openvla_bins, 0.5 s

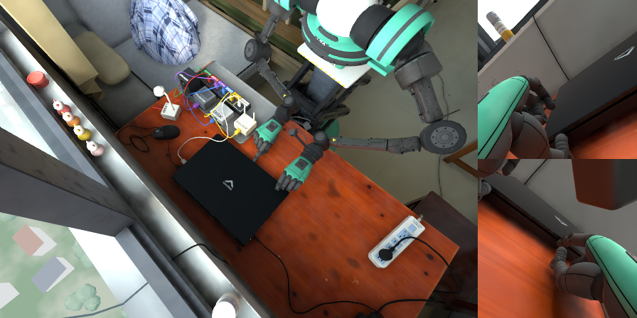R 92 -29 986, -31 69 66, -61 38 -69, 0, tips 33 78 95, 29 114 120, 5 40 64, -10 38 59, -22 37 55. L 151 104 878, -39 76 52, 54 -27 80, 23, tips 17 -20 106, 16 -73 108, 6 -44 74, -10 -40 66, -22 -39 60. Base. Camera 878, -3 -41 -91

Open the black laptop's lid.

128 128 128 128 128 128 0 128 128 128 127 125 128 128 128 128 128 128 128 128 128 128 127 127 124 128 128 128 62 128 128 128 128 128 128 128 128 128 128 128 128 128 128 128 128 128 128
